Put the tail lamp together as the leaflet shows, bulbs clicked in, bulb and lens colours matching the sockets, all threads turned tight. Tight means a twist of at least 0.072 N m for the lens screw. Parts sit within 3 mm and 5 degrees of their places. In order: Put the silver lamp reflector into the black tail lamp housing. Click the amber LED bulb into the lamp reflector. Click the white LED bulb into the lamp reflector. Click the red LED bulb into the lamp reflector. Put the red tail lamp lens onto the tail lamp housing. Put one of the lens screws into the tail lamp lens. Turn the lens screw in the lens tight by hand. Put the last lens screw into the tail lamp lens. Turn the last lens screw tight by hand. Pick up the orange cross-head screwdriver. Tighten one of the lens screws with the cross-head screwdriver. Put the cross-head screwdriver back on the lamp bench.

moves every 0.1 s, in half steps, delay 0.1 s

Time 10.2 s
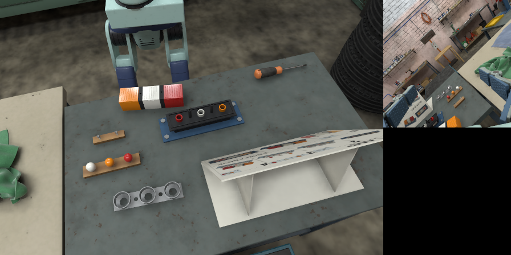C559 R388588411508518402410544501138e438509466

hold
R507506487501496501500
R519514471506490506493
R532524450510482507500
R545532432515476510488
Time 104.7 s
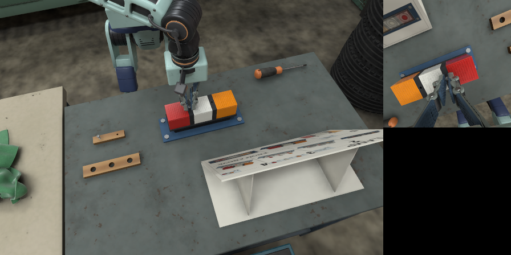C559 R497651355501600500400501497007e418559387

R499500499499608501500
R499500499499606501500e520466515
R499500499499608501500
R499500499500608500500e524466513
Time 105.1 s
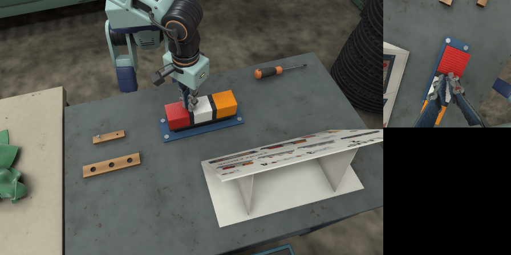C559 R497651355501600500429501571007e422552390

R499500499500608500500
R499500499500608500500e527466516
R499500499500608503500
R499500499500606503500
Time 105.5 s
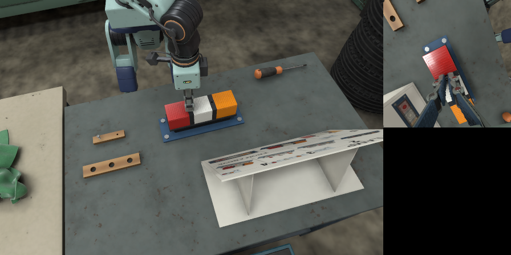C559 R498651355501600500504500600007e427544394

R497500500500608500500e529470519
R497500500500606500500
R499500501500606500500e532474516
R499500501500606503500
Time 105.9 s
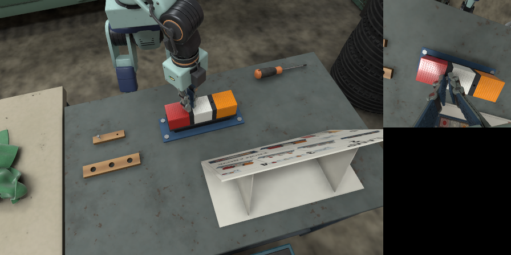C559 R498651355501600500576499565007e434537398

R499500501500608503500
R499500501500608500500e534480518
R499500501500606500500
R500500500500606500500
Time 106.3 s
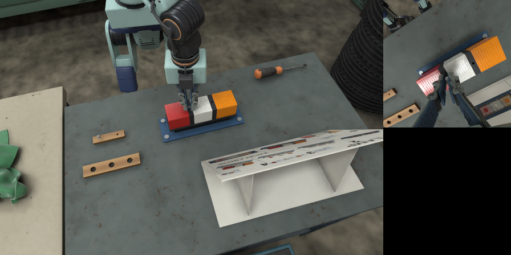C559 R497651355501600500599499489007e441532402

R500500500500608500500e532484516
R500500500500608500500
R500500500500606500500
R500500500499606501500e531488515
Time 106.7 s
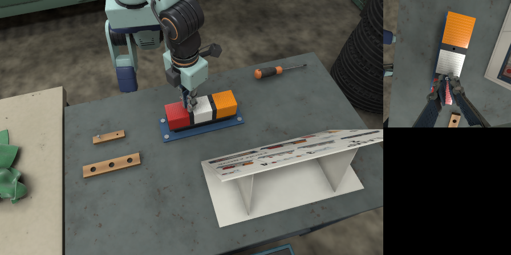C559 R497651355501600500559499419007e449528405

R500500500500606503500
R500500500500606500500
R500500500500604500500
R500500500500596500500
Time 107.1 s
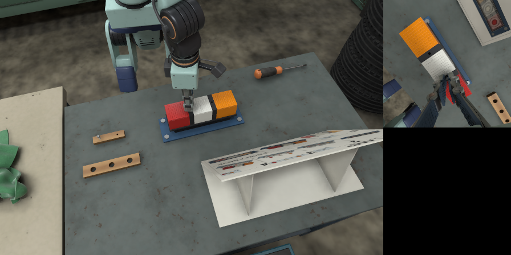C559 R497651355501600500482500402007e455526409

R500500500499582501500
R501500499499548501500
hold
hold
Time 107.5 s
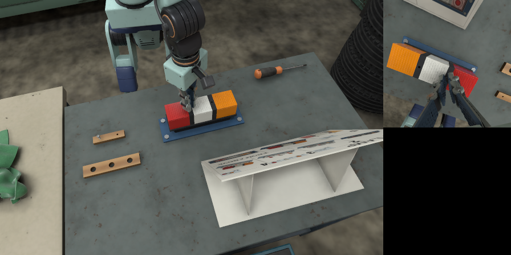C559 R497651355500600500438500422007e461524411

R499500499500500500512
hold
hold
hold
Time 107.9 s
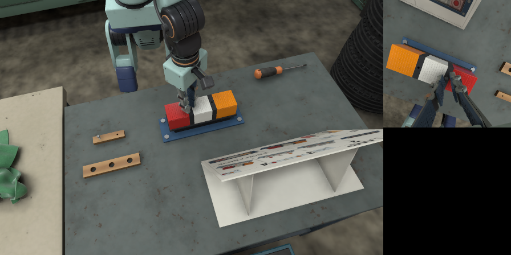C559 R497651355500600499438500422019e461524411

R501502501
hold
hold
R499480501
R492458500500496500500
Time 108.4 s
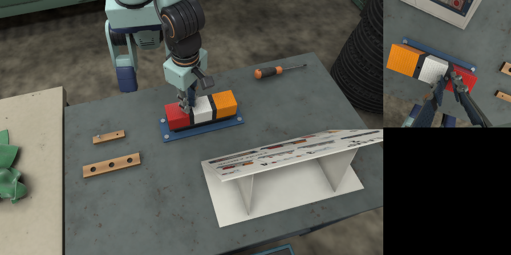C559 R497651355500600500438500422019e461524411

R470454495500476500500
R449470490500450500503
R428490486501430499500
R413506484503418500504
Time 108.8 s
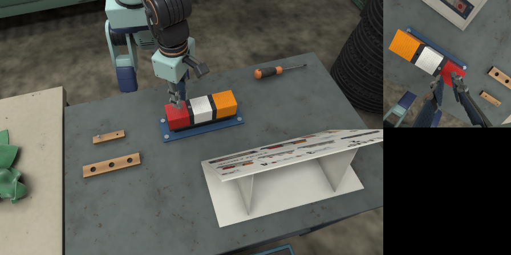C559 R489643353500600499461499408021e456521416

R404514484500412500500e439506492
R404516484500410500500e435508493
R404516484500410500500e438512490
R403520482500410500503e437514492
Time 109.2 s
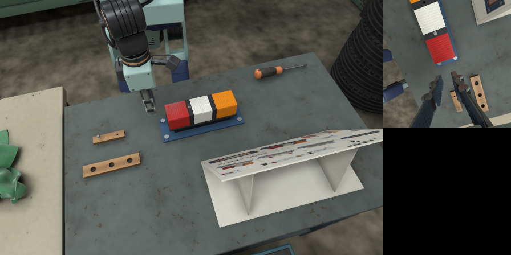C559 R468646350501600500527500404024e443522414

R406522483500412500500e435518490
R403524482499410501500e431524492
R404526484499410501500
R407528484500412500503
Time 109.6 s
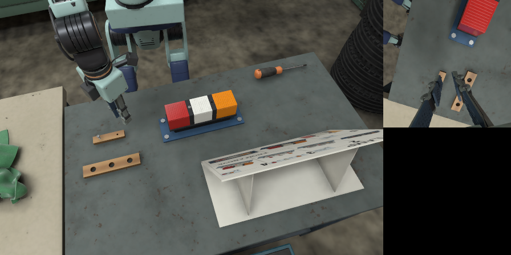C559 R447651345501600499582499442027e428526412

R414526486501418501500
R422526486499426501500
R446526490499448501500
R468530495500466500500e468526492
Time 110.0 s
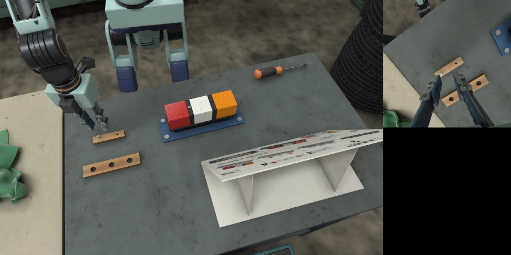C559 R429656342501600499600499497030e414533411

R486532497500482500500e478522488
R490530498e490516487
R497518500e499508493
R500506500
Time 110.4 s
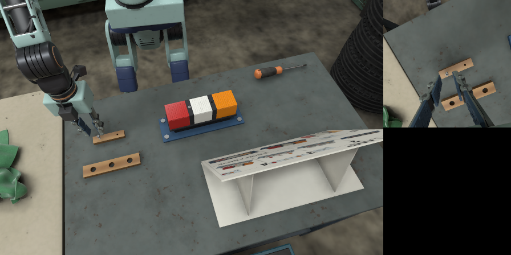C559 R425663341501600500600499509030e409538409

hold
hold
R500514500500500500497
R500526500500500503489
R500530500
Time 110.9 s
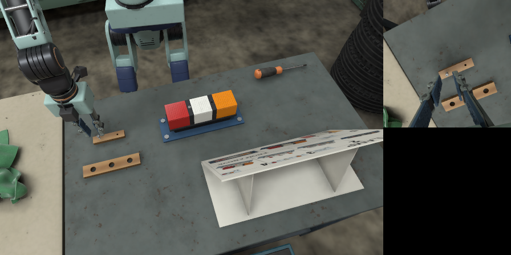C559 R425664341501600499600499508029e409539408

R500524500500500500500
R499514501
hold
hold
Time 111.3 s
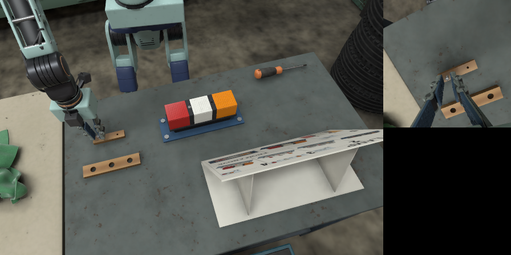C559 R425669341500600500600500508019e409541406

R500498500500500500481
R500500500
hold
hold
hold
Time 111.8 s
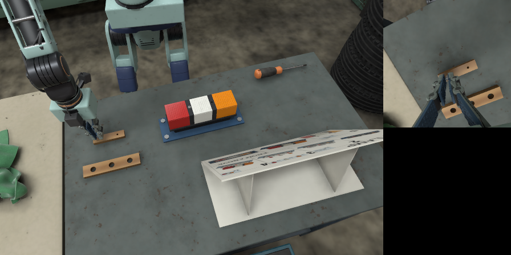C559 R425669341500600500600500508008e409541406

hold
hold
hold
R500488500
R500472500
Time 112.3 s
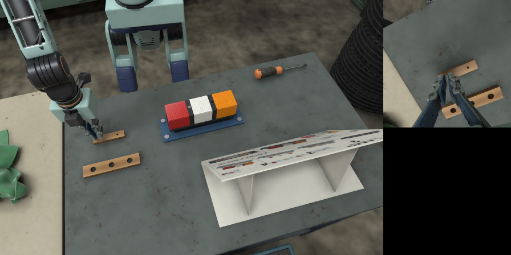C559 R425669342500600500600500508007e409541406

R501458501
R503454500500498500500
R516454502500480500500
R532456505500458500500e498484518
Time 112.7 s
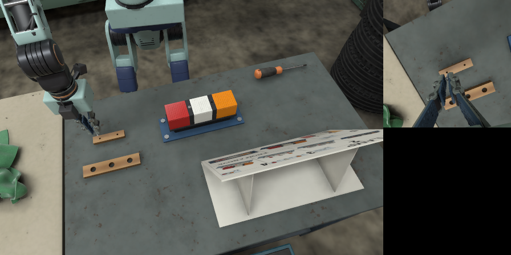C559 R426660342500600499599500511007e410537409

R548466509500436500500e496492513
R558476511500422500500e498496507
R562480513503416500500e499500501
R565480513503414500500e499502499
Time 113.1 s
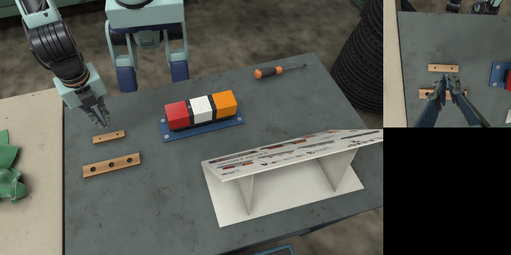C559 R437653344500600499581501559007e410534413

R566480511501414499500e497504497
R563480511500414500500e496506496
R563480511500414500500
R563482511501416499500
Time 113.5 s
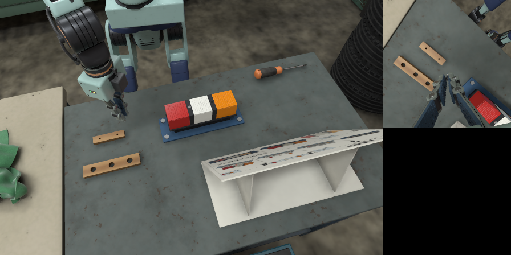C559 R451648347499600499527501596007e410535412

R565482513501416499500
R565482513501414499500e496518482
R565482513501414499500e498522477
R563484511500416500500e502520476
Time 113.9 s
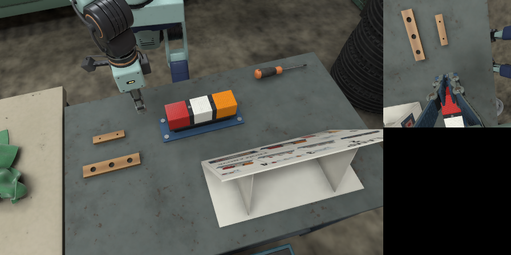C559 R465644350500600500463500593007e410538409

R565486513500414500500
R563486511500412500500
R563486511501414499500
R563488511501416499500e512530466
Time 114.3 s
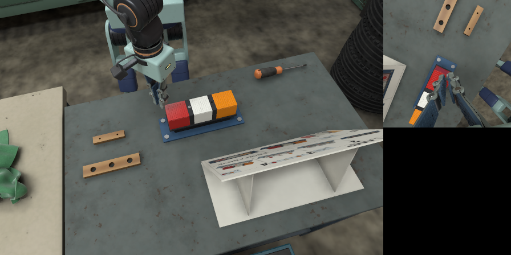C559 R480640352500600499413500550007e412542403

R563490511500416500500e516530465
R563490511500414500500e522528465
R563488511500414500500e526528467
R563490511501414499500e529528467
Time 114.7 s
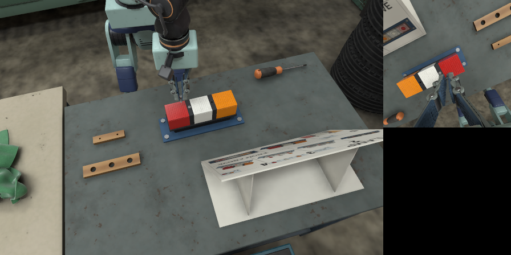C559 R494638355500600500401500487007e416548395

R565490513500414500500e535528467
R562490513499418499500
R552496511499426499500
R541502508500436500500
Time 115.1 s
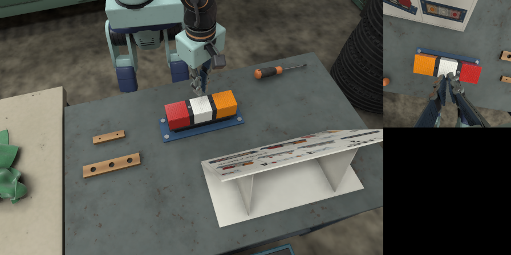C559 R507635358500600499428500430007e424554388

R528508503500452500500
R517510503501468499500
R514516503501484499500e507520487
R513524502
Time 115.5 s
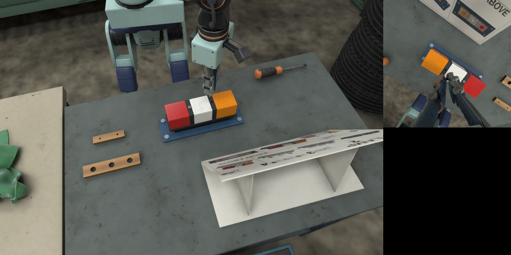C559 R513637359501600500455500411007e428558384

R507528502
R501526501
R500514500
hold
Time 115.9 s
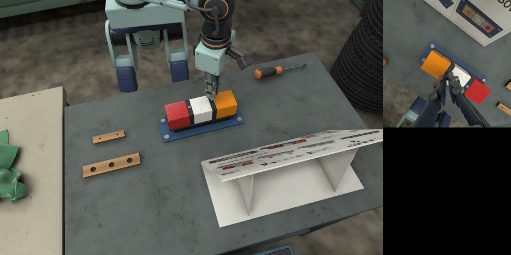C559 R514643359501600500455500411007e430561382

hold
R500506500
R500514500
R500516500499500501500
R500512500
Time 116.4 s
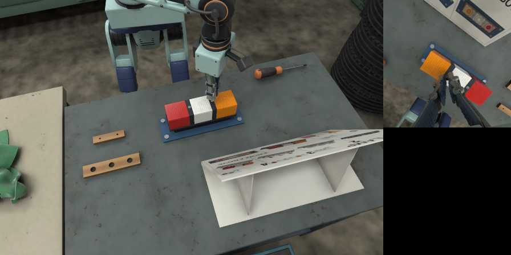C559 R514644359501600500455500411007e430562382

R500506500
hold
hold
R500506500
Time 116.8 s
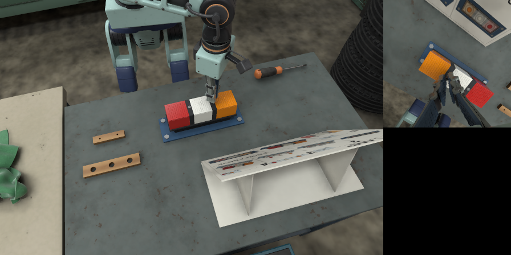C559 R514646359500600499455499411007e430562382

R500512500501500499500
R500516500
R500514500
R500512500
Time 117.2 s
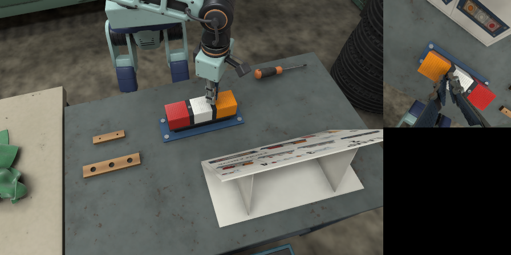C559 R514649359501600500455500411007e430563381

R500510500
R500506500
hold
hold
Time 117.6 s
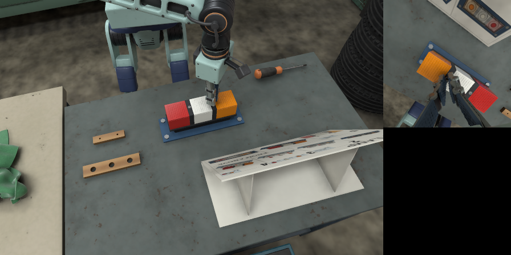C559 R514650359501600500455500411007e430564381

R500504500500536500500e501496501
R500504500500572500500
R500504500500592500500e508476509
R500504500499602501500
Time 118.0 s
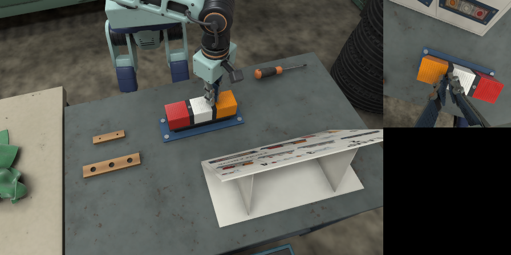C559 R514650359501600500427501431007e431562382

R500504500500608500500e514470512
R500504500500610500500
R500504500500610500500e515470513
R500504500500608500500
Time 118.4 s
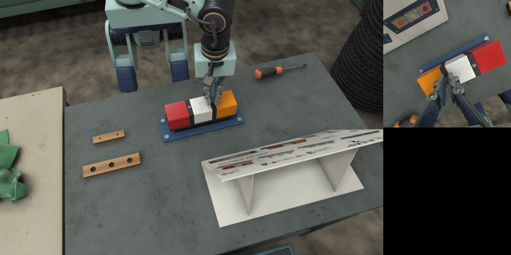C559 R514650359501600500400501506007e433555384

R500504500500608500500
R500504500501610501500e522468517
R500504500501608501500
R500504500500608500500e524470519
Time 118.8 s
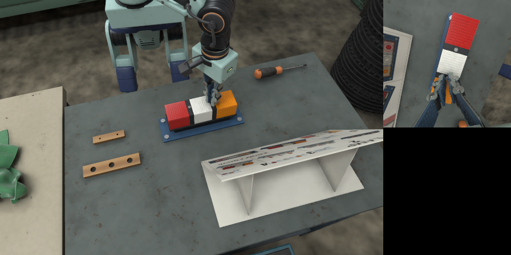C559 R514650359501600500436500577007e437548388

R500504500499608501500
R500504500499608501500e526472519
R500504500500610500500
R500504500500608500500
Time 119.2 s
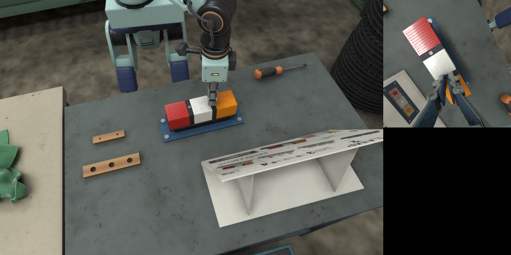C559 R514650359501600500513500599007e442541392

R500504500500608500500
R500504500500606500500e529476519
R500504500500610500500
R500504500500610500500
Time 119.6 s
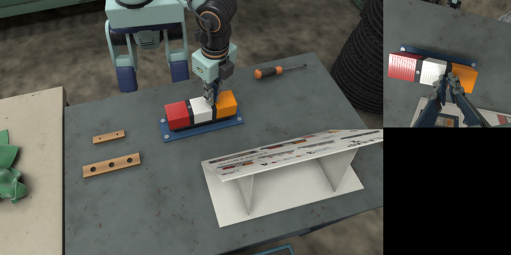C559 R514650359501600500581499559007e449535397

R500504500500610500500e531484520
R500502500500608500500
R499502499500608500500
R499504499500606500500
